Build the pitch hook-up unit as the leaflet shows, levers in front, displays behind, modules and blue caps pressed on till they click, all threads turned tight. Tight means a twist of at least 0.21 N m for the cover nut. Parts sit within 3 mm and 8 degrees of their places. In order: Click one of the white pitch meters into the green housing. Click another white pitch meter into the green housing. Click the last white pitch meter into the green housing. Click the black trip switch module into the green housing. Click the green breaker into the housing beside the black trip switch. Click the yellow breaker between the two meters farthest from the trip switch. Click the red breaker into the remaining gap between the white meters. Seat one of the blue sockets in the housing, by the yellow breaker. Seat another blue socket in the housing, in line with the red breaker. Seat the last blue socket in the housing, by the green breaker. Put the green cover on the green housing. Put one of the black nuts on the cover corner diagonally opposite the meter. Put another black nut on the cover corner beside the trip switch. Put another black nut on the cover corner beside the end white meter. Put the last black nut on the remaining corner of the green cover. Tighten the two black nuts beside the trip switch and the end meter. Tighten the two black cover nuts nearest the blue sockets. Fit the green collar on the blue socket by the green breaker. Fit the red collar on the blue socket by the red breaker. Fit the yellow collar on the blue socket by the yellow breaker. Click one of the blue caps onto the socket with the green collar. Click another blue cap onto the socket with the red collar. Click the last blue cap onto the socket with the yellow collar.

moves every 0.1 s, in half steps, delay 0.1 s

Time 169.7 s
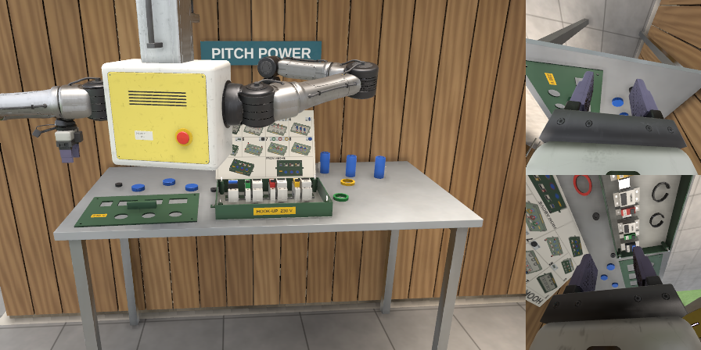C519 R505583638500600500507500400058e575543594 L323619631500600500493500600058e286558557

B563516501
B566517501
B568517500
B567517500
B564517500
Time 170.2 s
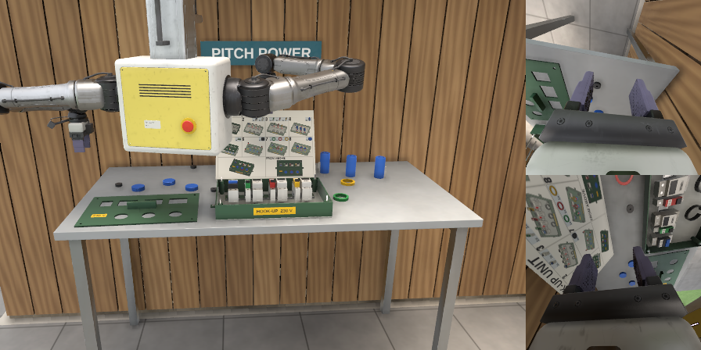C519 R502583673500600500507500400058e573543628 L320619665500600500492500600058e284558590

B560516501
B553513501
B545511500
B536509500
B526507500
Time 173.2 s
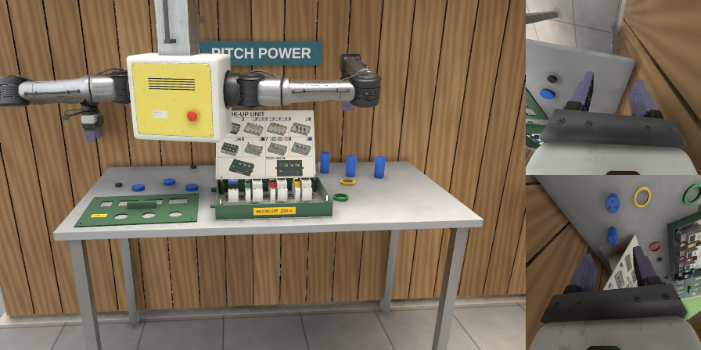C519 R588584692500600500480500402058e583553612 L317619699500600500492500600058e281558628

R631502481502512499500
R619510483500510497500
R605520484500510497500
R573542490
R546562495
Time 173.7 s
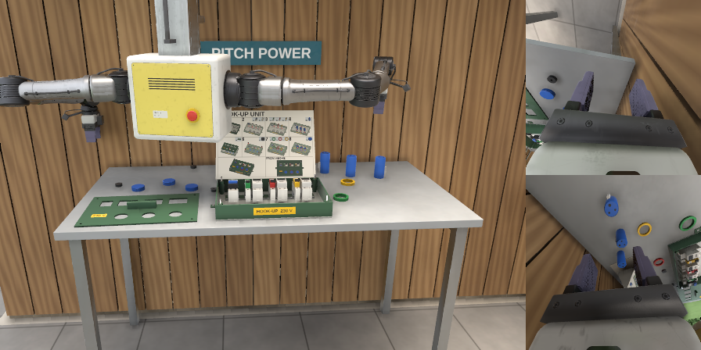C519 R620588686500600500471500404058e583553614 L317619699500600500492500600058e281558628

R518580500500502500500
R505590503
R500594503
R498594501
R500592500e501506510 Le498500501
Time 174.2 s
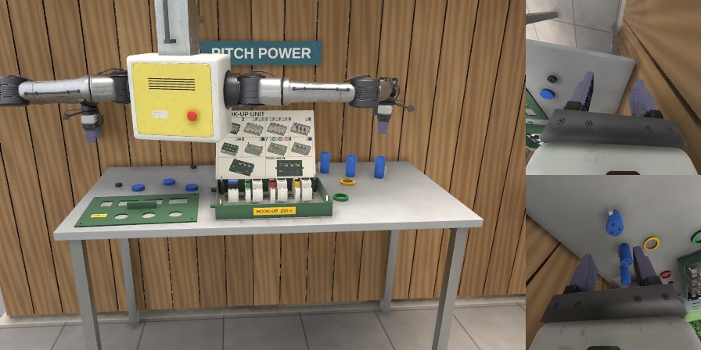C519 R622609686499600500470500405058e583555615 L317619699500600500492500600058e281558628

R500588500e502506514
R501574502e502508514
R500560500e500510513
R500536500
R500520500
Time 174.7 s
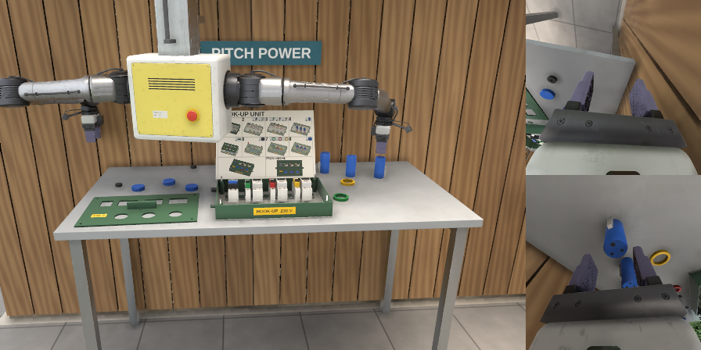C519 R622628686499600500470500405058e583558618 L317619699500600500492500600058e281558628

R500508500
hold
hold
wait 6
R500506497
R500514494499502498500
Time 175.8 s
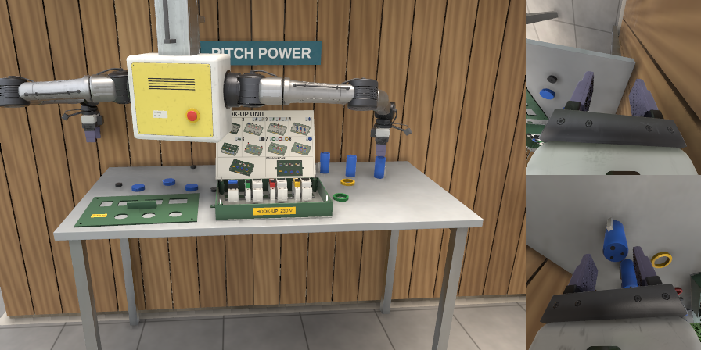C519 R622630686500600500470500405058e583558619 L317619699500600500492500600058e281558628

R501528492
R500538494502502499500
R500544497
R500542500
R500534500
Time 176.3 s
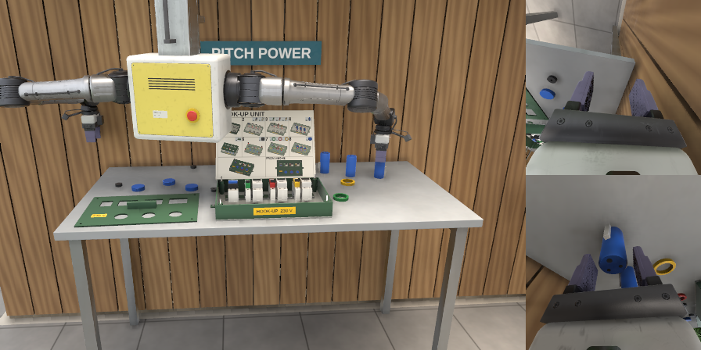C519 R622637685500600500469500405058e583560620 L317619699500600500492500600058e281558628

R500520500
R500510500
hold
R500500500
R500498500500500500460
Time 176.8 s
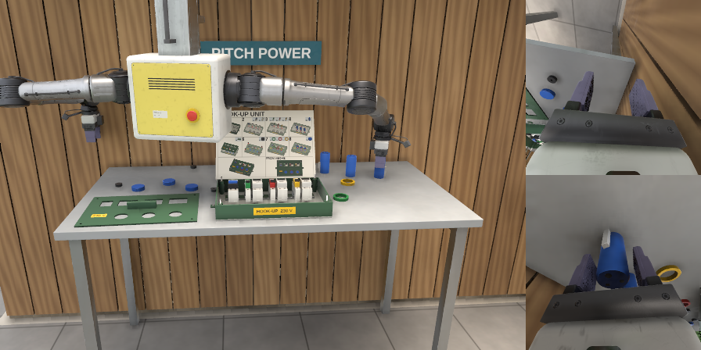C519 R622642685500600500469500405058e583561622 L317619699500600500492500600058e281558628

R500498500500500500460
R500500500500500500460
hold
hold
R500500500500500500460
R500500500500500500460
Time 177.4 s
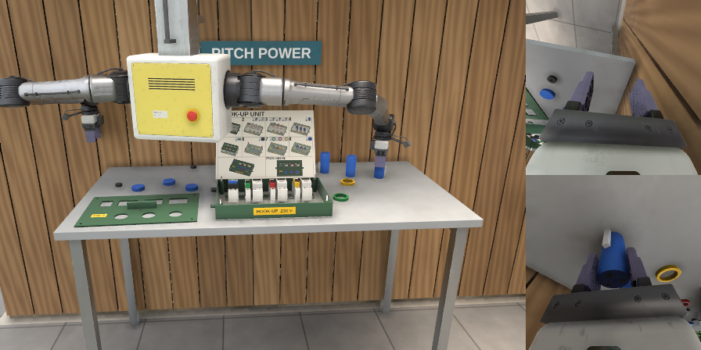C519 R622642685500600500469500405041e583561622 L317619699500600500492500600058e281558628

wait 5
R500498500 L500498500
R500490500e500488503 L500490500e498486501
R500480500e500478503 L500480500e498474501
R501470502e500468503 L500472500e498464501
R501462502e500462503 L500464500e500460500
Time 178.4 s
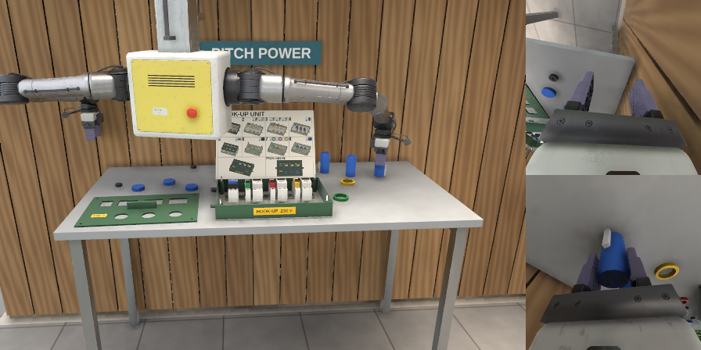C519 R622639685500600500469500405041e583559622 L317616699500600500492500600058e281556628

R500450500e500452500 L500452500e500454500
R502442499e500448497 L500444500e500450500
R502440499e500448497 L500442500e500452497
R500444500e500450497 L500444500e500452497
R500450500e500452500 L500450500e500452500
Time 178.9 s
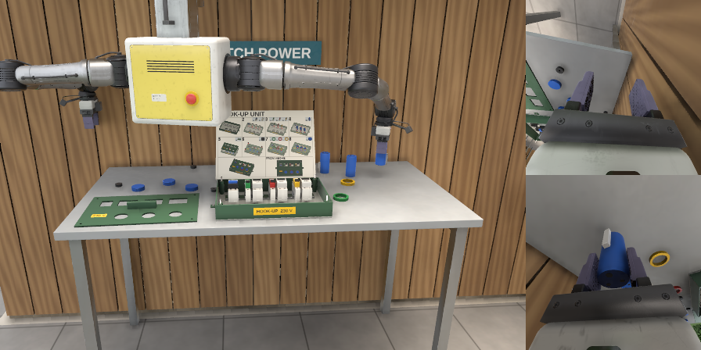C519 R623624685500600500469501405041e583544622 L317601699500600500492500600058e281542627

R500452500e500452500 L500452500e500452500
R500452500e500452500 L500452500e500452500
R500450500e500452500 L501452502e500452500
R500452500e500454500 L500454500e498452501
R500456500e500456503 L500458500e500454500
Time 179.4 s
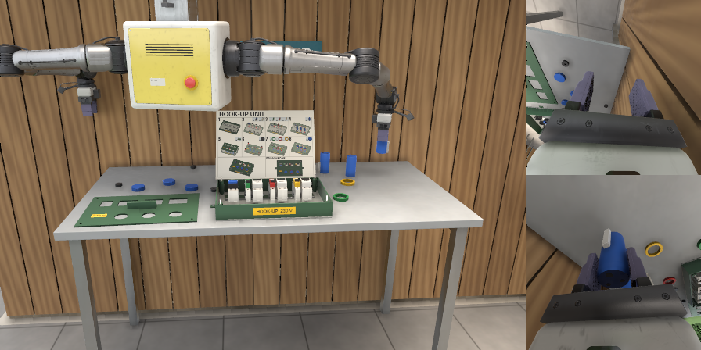C519 R623613685500600500469500405041e583534621 L317590699500600500492500600058e281532627

R500456500e500456503 L500458500e500454500
R500452500e500454500 L500452500e500454500
R500452500e500452500 L501452502e500452500
R500452500e501452502 L500452500e500452500
R500454500e500456503 L500456500e500454500
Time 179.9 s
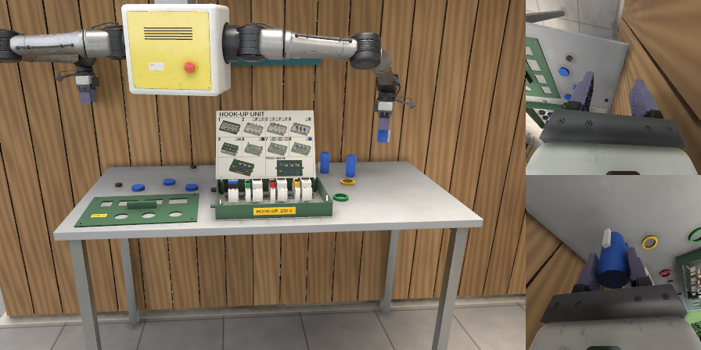C519 R623601685500600500469500405041e583522621 L317578699500600500492500600058e281520627

R500454500e500456503 L500456500e500454500
R502456499e500454503 L500456500e500454500
R501452502e500452503 L500454500e500452500
R498452501e500452503 L500454500e500452500
R500458500e500454503 L500458500e500452503
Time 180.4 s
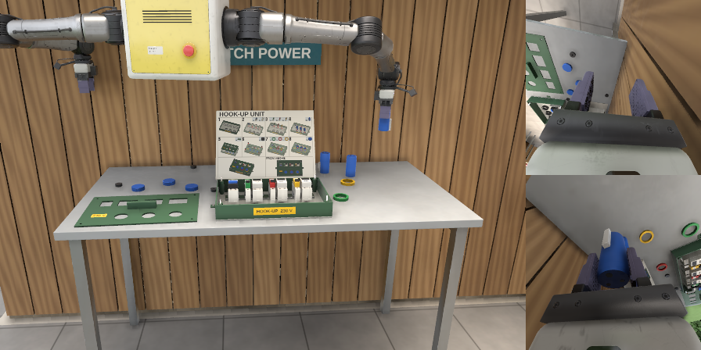C519 R623589685500600500469500405041e583510622 L317566699500600500492500600058e281508627

R500468500e500460506 L500468500e500456503
R500478500e501474504 L500478500e500472503
R500488500 Le500486500
hold
hold
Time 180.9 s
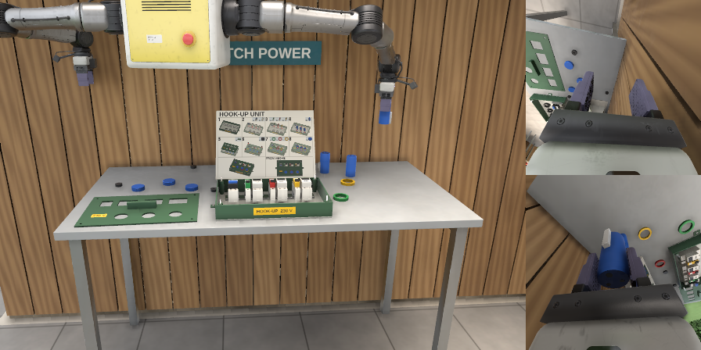C519 R622583685500600500469500405041e583502622 L317560699500600500492500600058e281499628

hold
R499490498
R496482495500502500500
R483482480500510500500
R466490463498516501500
R445510442498526501500
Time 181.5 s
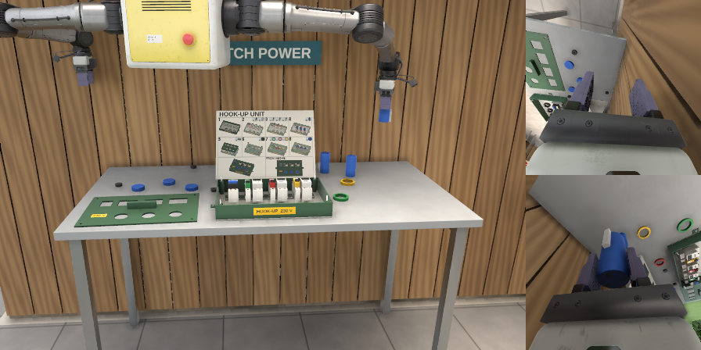C519 R621581684501600500466501406041e583501619 L317560699500600500492500600058e281499628

R429528426500534500500
R420542415500538500500
R416548411498540501500
R415548412500542503500
R416548414501542502500
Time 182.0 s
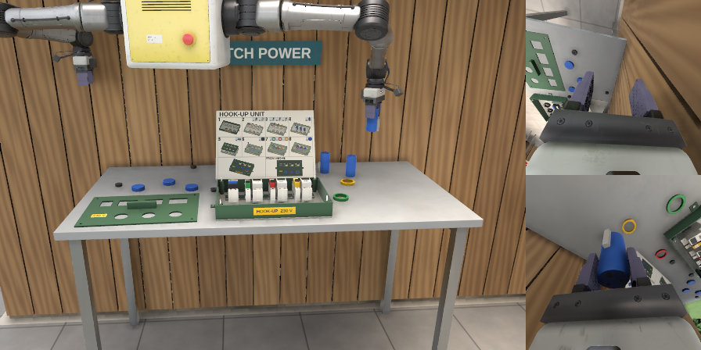C519 R603588665501600500440500420041e582498600 L317560699500600500492500600058e281499628

R416548411500540500500
R416548411498540501500e489490457
R416548411498542501500e488494458
R416548414501542502500
R416548414500540500500e495492488
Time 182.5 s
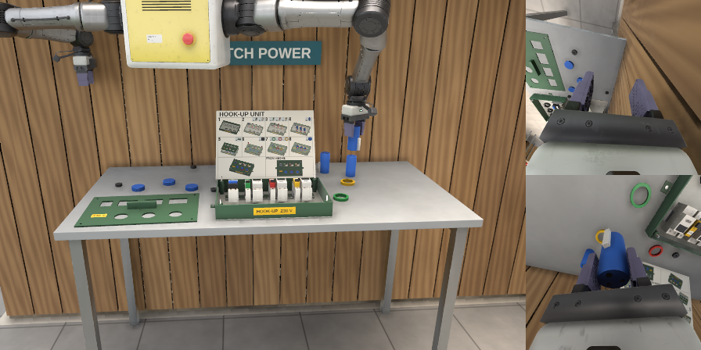C519 R582601642500600500415500447041e578494587 L317560699500600500492500600058e281499628

R418546412498540501500e502490509
R416548414498542501500e509496526
R418546412500542500500e508512519
R427540426500536500500
R440532438500530500500
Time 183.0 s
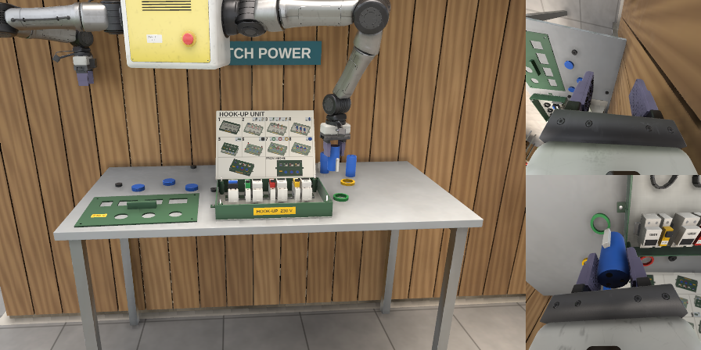C519 R560614620500600499402500480041e579494589 L317560699500600500492500600058e281499628

R449530446500526500500e511526541
R451532445500526500500
R446534443498526501500
R445534444500526500500
R453536451500524500500e500564550
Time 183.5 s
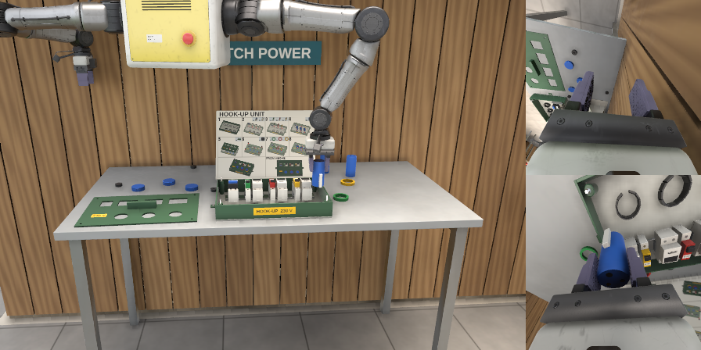C519 R546622604500600499400500504041e582503601 L317560699500600500492500600058e281498628

R462538461500520500500e493564529
R478532477500512500500e493546514
R489522491500506500500e495528507
R500512500
hold
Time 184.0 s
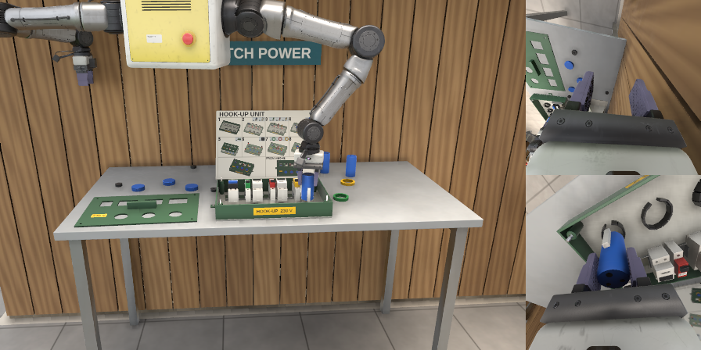C519 R537631596500600500402500519041e581516609 L317560699500600500492500600058e281499628

hold
hold
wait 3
R500502497
R500506497e498504494
R499514498500498500500e496512495
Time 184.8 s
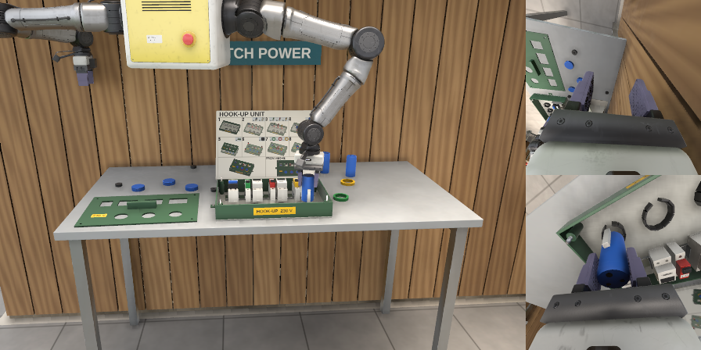C519 R537632596500600499402500519041e581517609 L317560699500600500492500600058e281499628

R499518498e495518497
R500524500
R500526497500498500500
R500526500
R500524500
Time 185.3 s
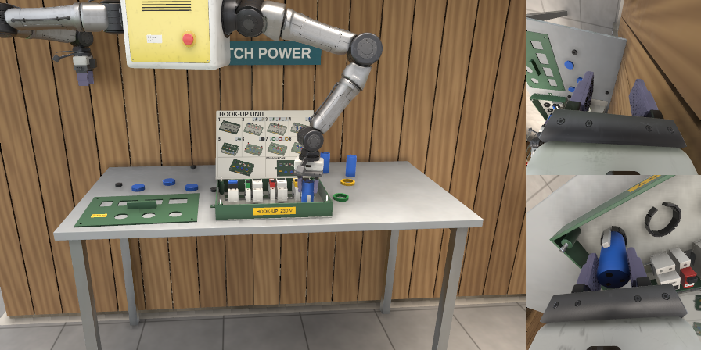C519 R537638596500600500401500517041e579523610 L317560699500600500492500600058e281499628

R500518500e495516497
R502512499e496510495
R500504497
hold
hold
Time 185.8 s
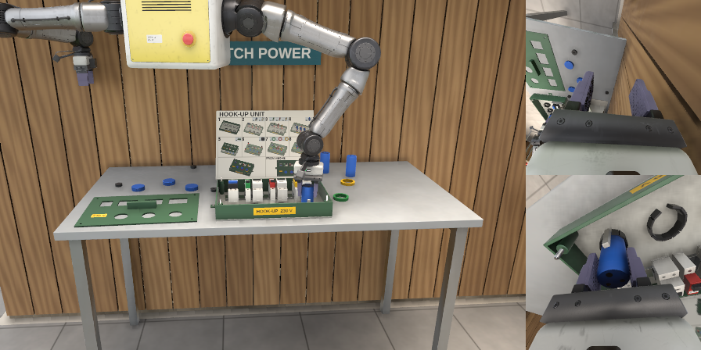C519 R537641596500600500401500517041e578525609 L317560699500600500492500600058e281499628

R500504500500500500517
hold
hold
hold
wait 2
R502494499
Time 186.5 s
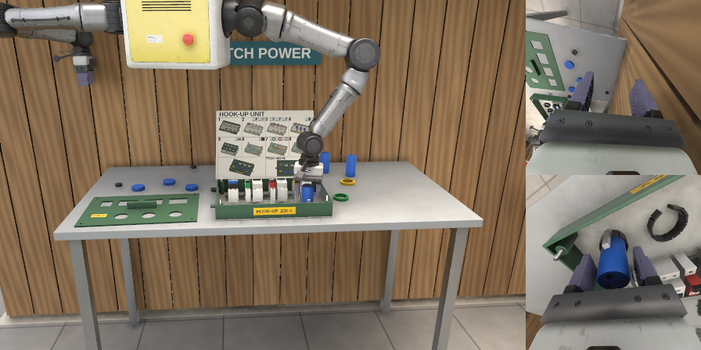C519 R537641596500600500401500517058e578525610 L317560699500600500492500600058e281499628

R500482500
R500464500
R501444502
R510436515500492500500
R524442537500480500500
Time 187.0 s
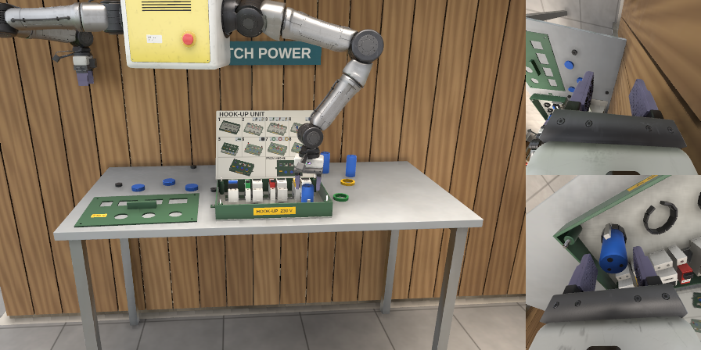C519 R538631596500600500401500515058e581515606 L317560699500600500492500600058e281499628

R537460565500466500500
R551480588500452500500
R558494603500444500500
R564500606501442502500
R564502606501440502500
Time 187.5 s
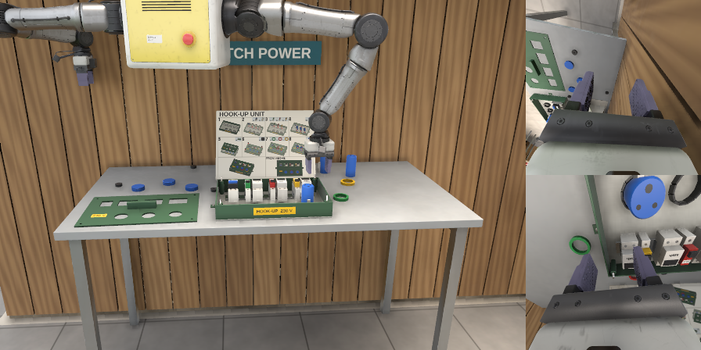C519 R549625616500600499402500480058e582505604 L317560699500600500492500600058e281499628

R564502606500440500500
R563502612500438500500
R565502613500436500500
R567502613500436500500
R569502615500436500500
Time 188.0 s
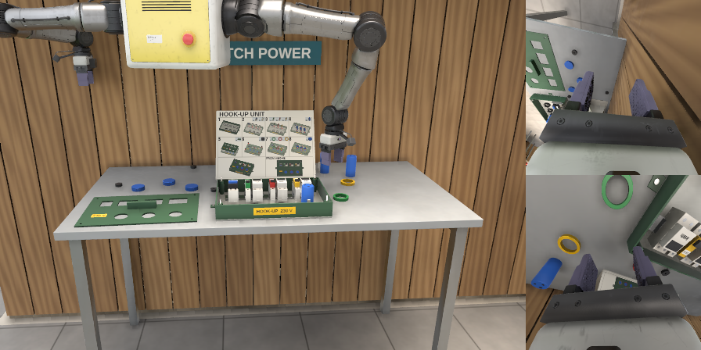C519 R566626644500600500427500432058e582507609 L317560699500600500492500600058e281499628

R567502616500436500500
R567502616500434500500
R567502616502434499500
R566502612502436499500
R561504603500442500500
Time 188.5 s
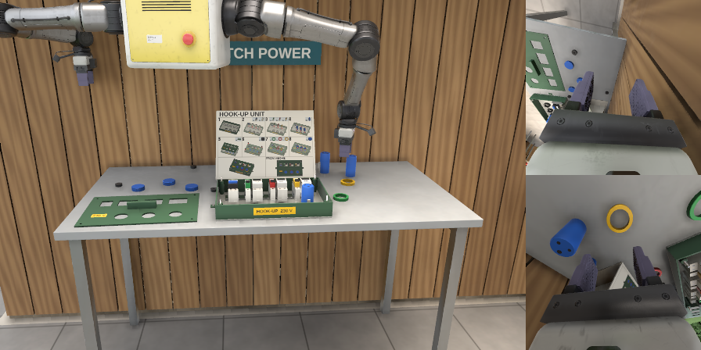C519 R584626674500600500475500403058e582514623 L317560699500600500492500600058e281499628

R550510584500452500500e482530568
R535514560502466499500
R519514531500482497500 L500500500
R508512509499492498500
R503506500
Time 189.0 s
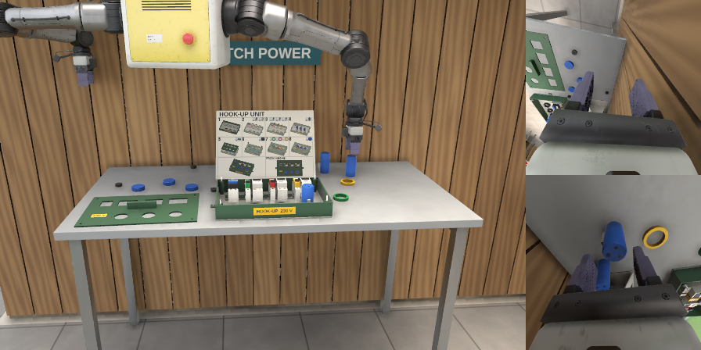C519 R593629690500600500506500400058e578522638 L317560699500600500492500600058e281498628

hold
hold
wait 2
R500500500500510500500
R500500500500522500500
R499502498500542500500
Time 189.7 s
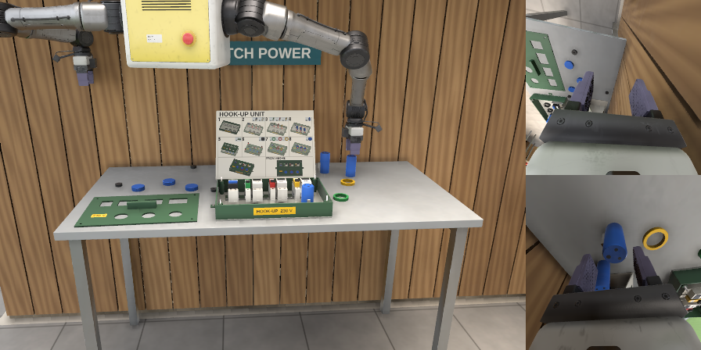C519 R593629690500600500505500400058e577522638 L317560699500600500492500600058e281498628

R499502498500560500500
R499500498500572500500
R500498500500578500500
R499500498500580500500e501494502
R499502498500580500500
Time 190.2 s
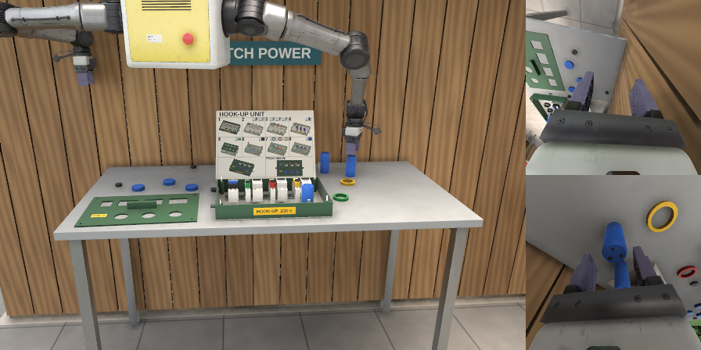C519 R593629690500600500454500411058e577523638 L317560699500600500492500600058e281498628

R500506500500570500500
R499512498500560500500
R499526498500540500500
R500538500500522500500
R500546500
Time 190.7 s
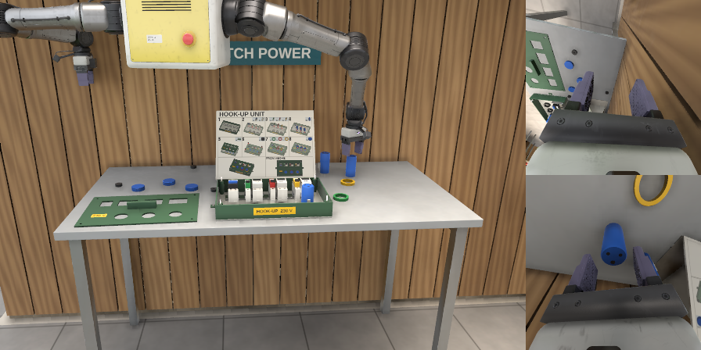C519 R593632690500600500413500451058e577524639 L317560699500600500492500600058e281499628

R498544501
R500532500
R500520500500500500460
R502510499502500499460
R502504499500500497460
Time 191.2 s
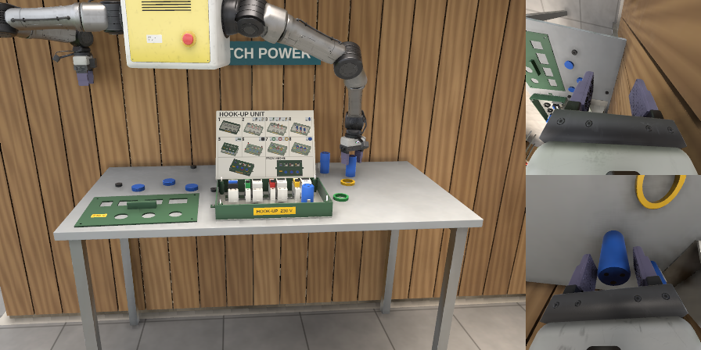C519 R593641690499600500411499454058e573532643 L317560699500600500492500600058e281499628

hold
hold
R500500500498500501460
R499500498498500501460
R499500498500500500490
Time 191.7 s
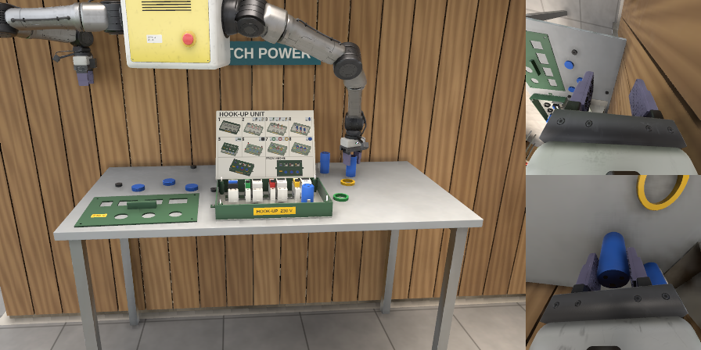C519 R593642690500600500411500454041e573532643 L317560699500600500492500600058e281499628

R499500498500500500490
R500500500500500500490
hold
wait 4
R500490500
R500476500
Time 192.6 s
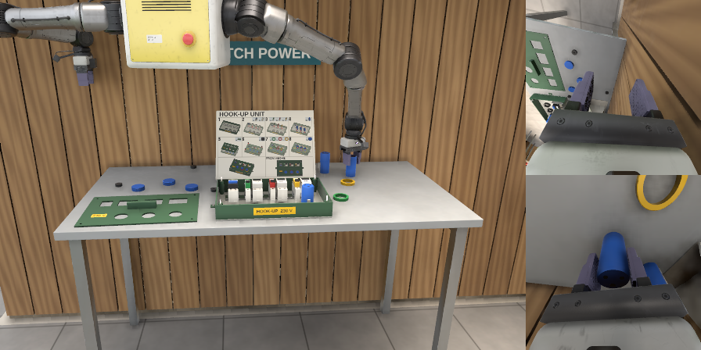C519 R593642690500600500411500454041e573532643 L317560699500600500492500600058e281499628

R503454500e520458486
R500434500e526448478
R496422495501494502500e528440465
R487424485500486500500
R472442464500468500500
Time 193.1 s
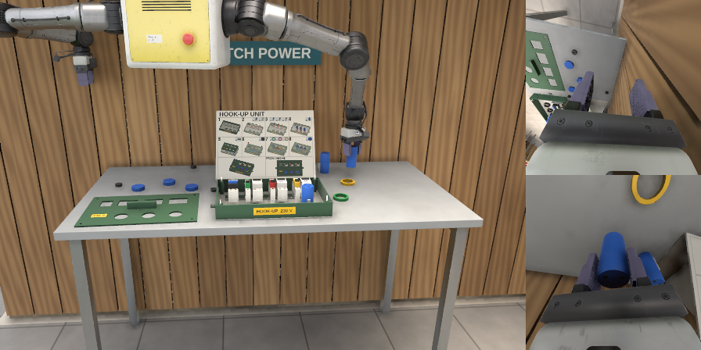C519 R593629689500600500412500453041e578522638 L317560699500600500492500600058e281499628

R455460444498450501500
R438478424498432501500
R428488415500422500500
R423494406501416502500
R423494403500416503500
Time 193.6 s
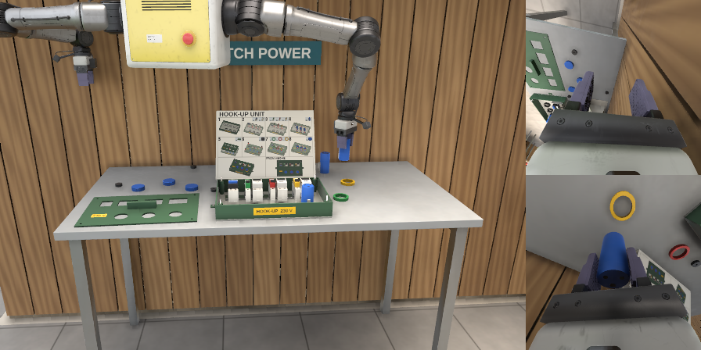C519 R580619674501600500444501417041e582511622 L317560699500600500492500600058e281498628

R424492404498414501500
R423494406498414501500
R423494406500416500500
R423494406500416500500
R424494407500416500500
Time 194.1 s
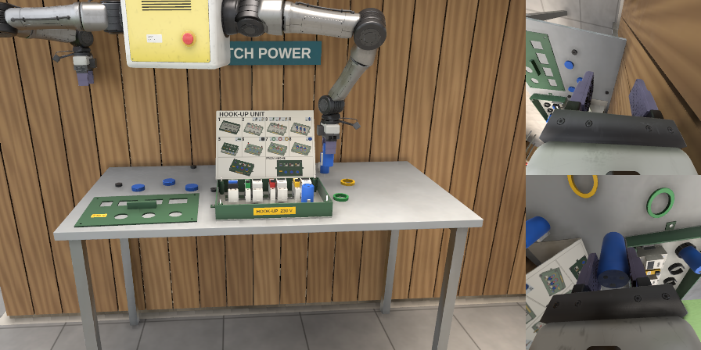C519 R560618650500600500517500401041e583505609 L317560699500600500492500600058e281498628

R424494407498416501500
R423494406498416501500
R423494406500416500500
R424494407500416500500
R424492407500416500500
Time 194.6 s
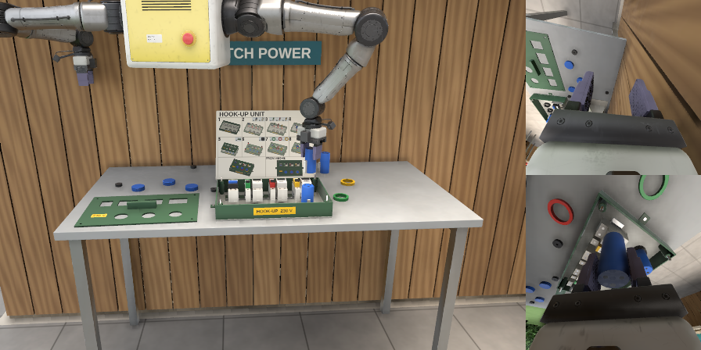C519 R538616623500600501585500447041e582504604 L317560699500600500492500600058e281498628

R424492407500416500500
R424494407500418500500
R430504415498424501500e492560509
R441516427498434501500e486568499
R459538448500454500500
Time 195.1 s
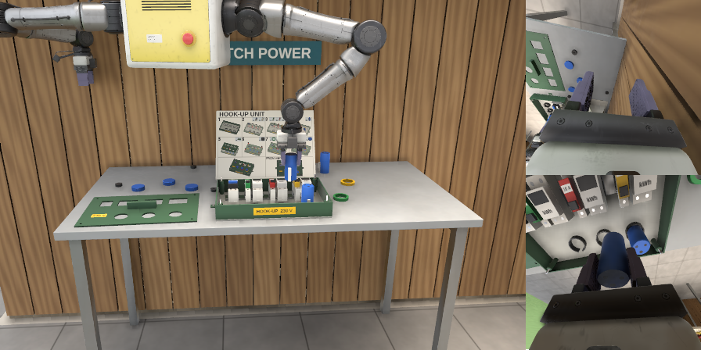C519 R519616600500600500599500516041e580517605 L317560699500600500492500600058e281499628

R474554469500474500500
R489562491
R499556498500498500500
R503540500
R502524499
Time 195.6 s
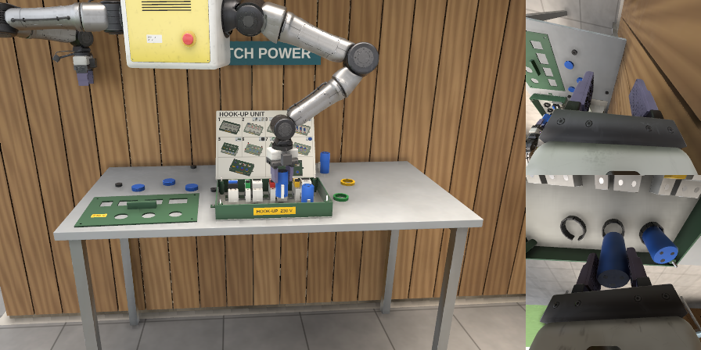C519 R515628594500600501595500533041e576530608 L317560699500600500492500600058e281499628

R500510500
R500504500
hold
hold
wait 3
R500504500
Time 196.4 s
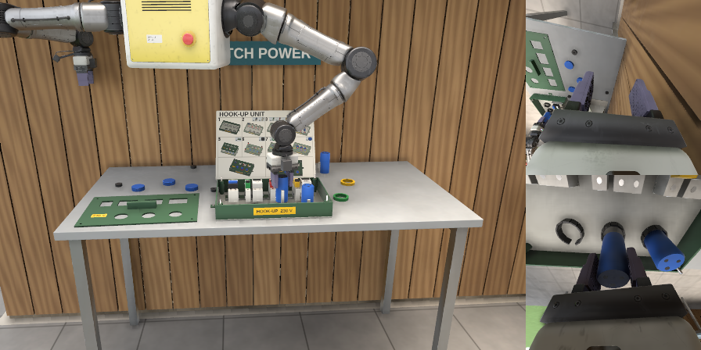C519 R515632594500600501595500532041e575532608 L317560699500600500492500600058e281499628

R500510500
R498520501
R498528501
R498532501
R500532500
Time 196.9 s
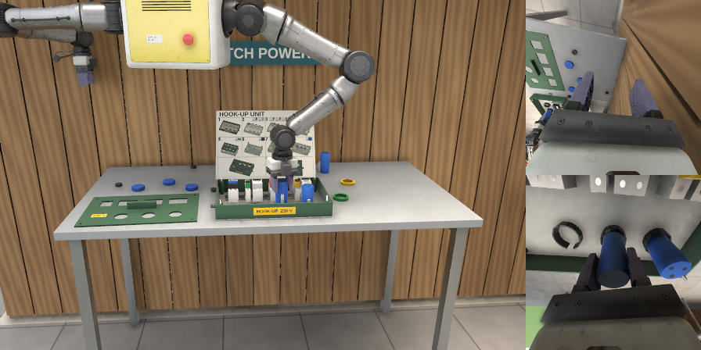C519 R515636594500600501595500532041e574535609 L317560699500600500492500600058e281499628

R500524500
R500514500
R501506502
hold
hold
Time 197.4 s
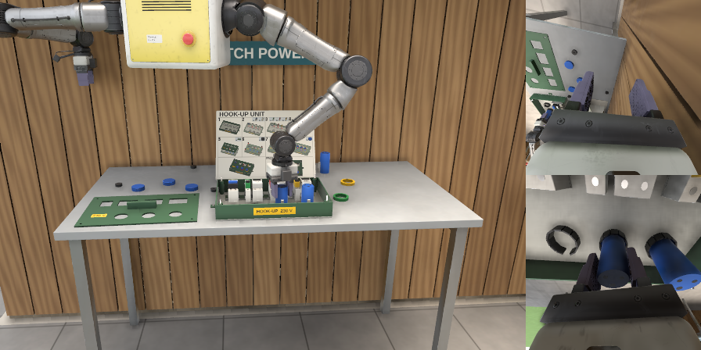C519 R515640594500600500595500532041e573539610 L317560699500600500492500600058e281499628

R500504500500500500517
hold
hold
hold
hold
hold
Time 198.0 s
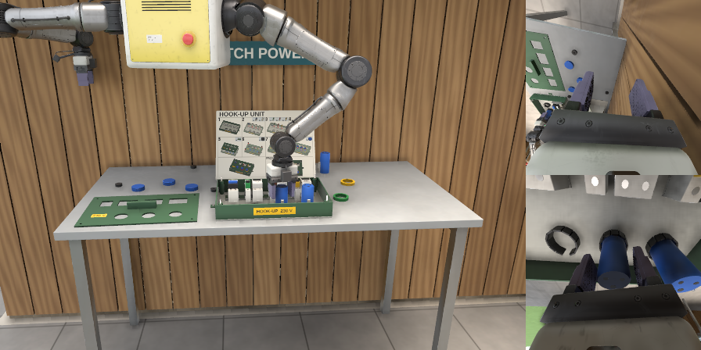C519 R515641594499600500595500532058e573539610 L317560699500600500492500600058e281499628

R500492500
R500482500
R503464503
R505444506500502500500
R511434522500512500500
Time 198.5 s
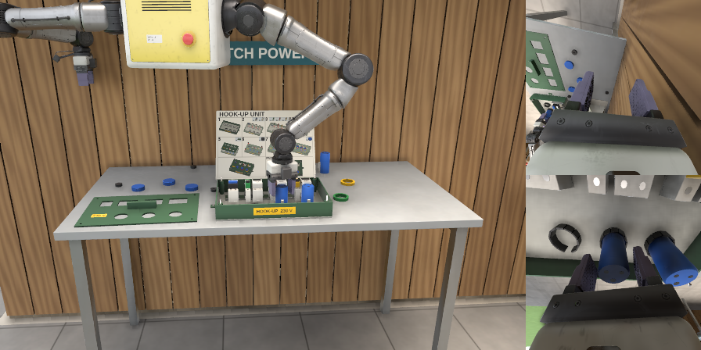C519 R515636595499600500595500532058e575534609 L317560699500600500492500600058e281499628

R523438546500524500500
R538450575500540500500
R550462599500554500500
R557472614500562500500
R558476618500564500500
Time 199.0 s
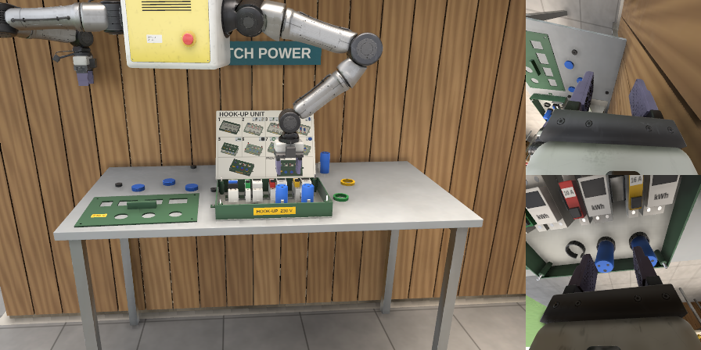C519 R522623609500600500600500506058e580519608 L317560699500600500492500600058e281499628

R560476620500564500500
R560474620500564500500
R561474619500564500500
R560474620500564500500
R561474619500564500500
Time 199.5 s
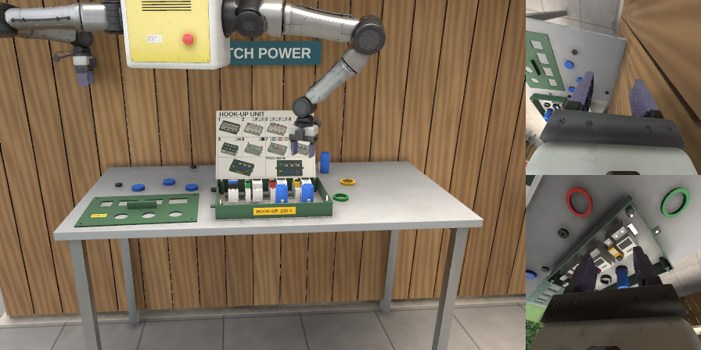C519 R537616640500600500587500451058e582509609 L317560699500600500492500600058e281499628

R560474620500564500500
R560474620500564500500
R558476618500564500500e501508544
R558476618502564499500e499512551
R560474620500564497500
